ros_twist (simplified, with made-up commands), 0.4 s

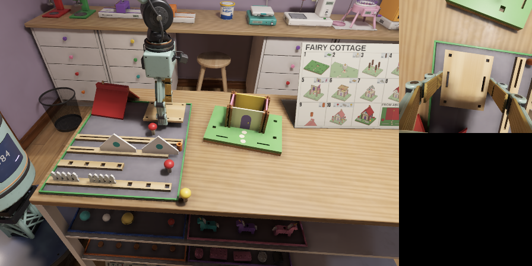R 645 214 41, 0 0 -100, 0 -100 0, 115. Camera 806 -521 578, -3 75 -66, 100 6 2

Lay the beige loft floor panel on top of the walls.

twist: {linear: {x: 0.033, y: -0.001, z: 0.087}, angular: {x: 0.00, y: 0.00, z: -0.03}}
gripper: {position: 0.105}
